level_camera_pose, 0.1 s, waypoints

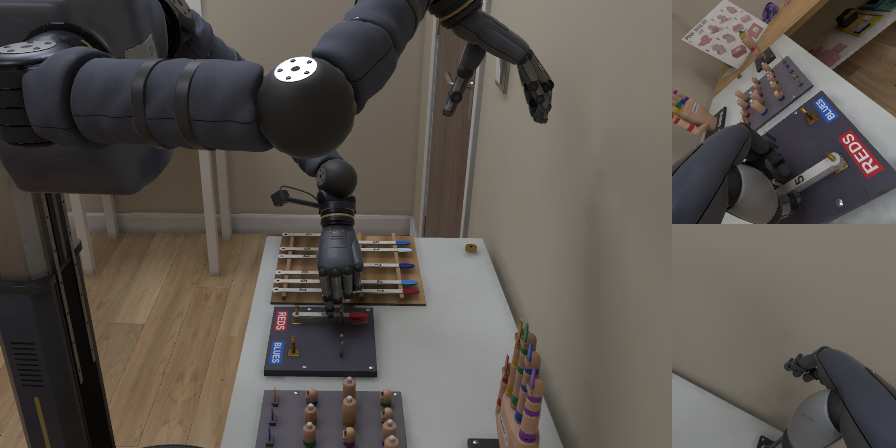R 214 274 889, 0 100 0, 100 0 -6, 96, tips 15 -12 123, 21 106 124, 4 106 125, -13 107 122, -28 104 102. L -7 659 993, 2 100 -9, -1 9 100, 10, tips 15 -29 125, 15 -64 126, 7 -44 74, -10 -40 66, -21 -40 59. Camera 699, 0 45 89, 100 0 0
R553568472500600500600500494096t500500500i500500500m500500500r500500500l500500500 L498665498502600491499509600010t500500500i500500500m500500500r500500500l500500500

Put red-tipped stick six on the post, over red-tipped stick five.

R553568472500600500600500493096 L497663503500600491499509600009
